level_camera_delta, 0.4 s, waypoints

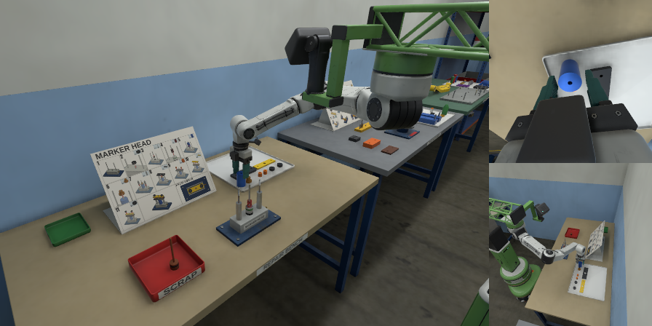R -17 618 1123, 0 100 0, -68 0 73, 54. Base. Camera 1484, 0 45 89, 100 0 0

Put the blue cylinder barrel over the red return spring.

R501503500500500500460 B500500500
